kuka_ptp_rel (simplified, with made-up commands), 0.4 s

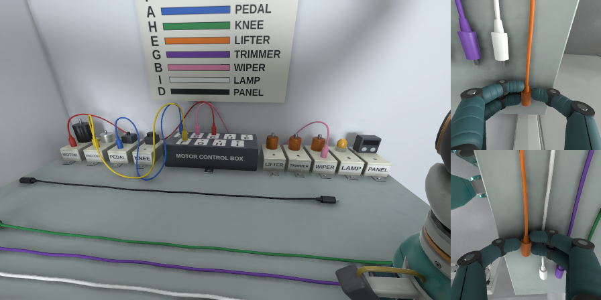R joints 106 50 -130 137 -116 55 -56, 251 -213 801, -3 -17 -99, 98 -22 1, 13, tips 0 -16 130, 12 13 130, -12 14 131. L joints 94 83 -121 103 -98 49 -150, 403 457 801, 4 17 -98, -98 22 0, 11, tips 0 16 130, 12 -10 130, -12 -14 130. Torso joints 477. Base. Head -7 25. Camera 199 -11 1064, 90 -11 -42, -12 -99 0

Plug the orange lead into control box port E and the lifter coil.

R: GRIP(11.2)
R: SET_index({index_x 0.0, index_y -3.1, index_z 0.2})
L: GRIP(0.0)
L: SET_thumb({thumb_x 0.0, thumb_y -20.1, thumb_z -11.5})
L: SET_index({index_x 0.0, index_y 10.2, index_z -8.3})
L: SET_middle({middle_x 0.0, middle_y 16.0, middle_z -8.1})
